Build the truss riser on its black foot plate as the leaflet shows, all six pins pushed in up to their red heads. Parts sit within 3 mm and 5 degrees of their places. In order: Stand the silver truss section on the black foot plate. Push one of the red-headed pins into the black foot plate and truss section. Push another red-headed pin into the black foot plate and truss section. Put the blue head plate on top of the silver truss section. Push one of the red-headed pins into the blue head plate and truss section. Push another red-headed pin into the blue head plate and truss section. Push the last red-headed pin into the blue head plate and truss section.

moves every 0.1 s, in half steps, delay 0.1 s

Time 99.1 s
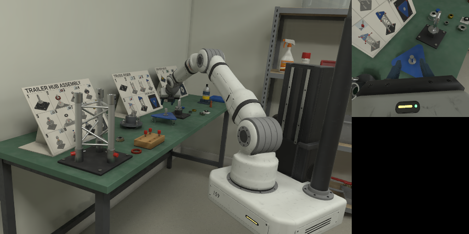C514 R495591669485571569598500521050e537514548

R499554531
R495542532
R494534528
R494528526
R496526526
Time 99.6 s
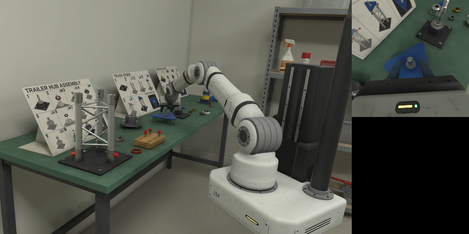C514 R494603677485571569598500521050e536530555

R496518517
hold
hold
R500498500500500500460
R500500500500500500460
R500500500500500500460
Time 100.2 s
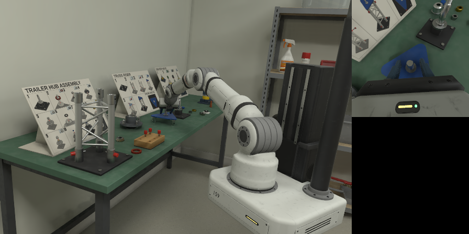C514 R494606679485571569598500521050e536534557

hold
R500500500500500500460
hold
hold
hold
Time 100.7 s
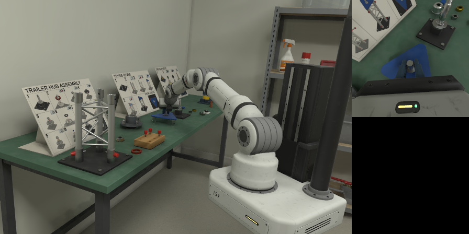C514 R494606679485571569598500521016e536534557

R500496500
R500480500
R500460500
R500444500
R501446498
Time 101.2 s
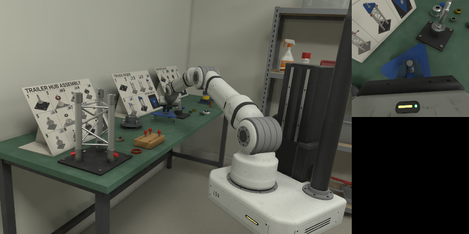C514 R494601679485571569598500521016e536533556

R500466500
R500484500
hold
hold
R493474479
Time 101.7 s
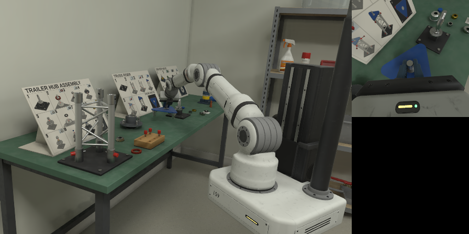C514 R494596679485571569598500521016e536530555

R486452458
R478432433502496500500
R473432422500494500500
R469434415500494500500
R468434411500494500500
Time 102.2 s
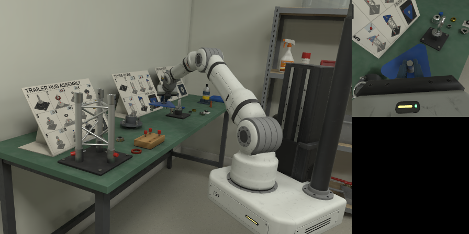C514 R489583666483571569597500524016e536514547

R468438409500492500500
R466440410498492500500
R465442408498492500500
R465442406500494500500
R467444405500492500500
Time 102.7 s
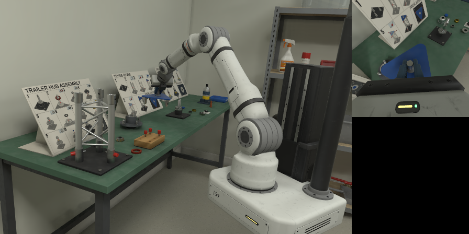C514 R481568643479571567595500530016e537494530

R467446405500492500500
R467446405500492500500
R466448403500492500500
R466448401500492500500
R466452401500492500500
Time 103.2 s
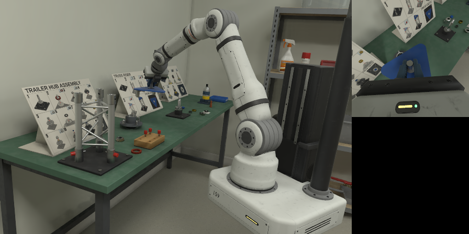C514 R471554616474570566593500537016e540478509

R466452401500492500500
R466454401500492500500
R468454401500492500500
R467456399500492500500
R469458398500492500500
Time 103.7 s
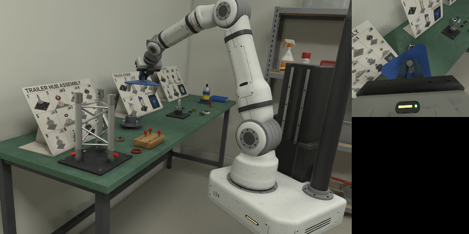C514 R464543593470570565590500543016e544472496

R469458396500492500500
R471462396500492500500
R470464394500492500500
R472468394498492500500
R474470393498492500500
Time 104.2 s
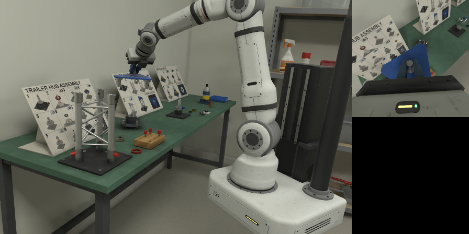C514 R456533564465570562587500549016e553467480

R475476391500492500500
R477482390500492500500
R481488387500492500500
R486494390500492500500
R490498401500494498500
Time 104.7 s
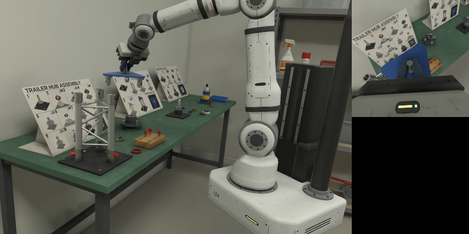C514 R451529537461570560583500555016e560465472

R493502421500496498500
R497502453
R498500482
R500498498
hold
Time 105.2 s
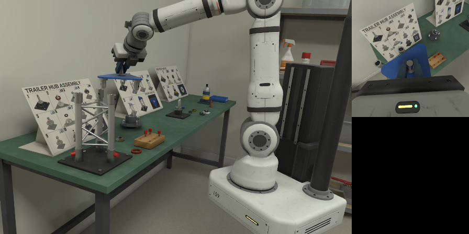C514 R451530526460570559583499556016e562465471

R496498499
R472498496
R445496495
R420496495
R412496495500498502500
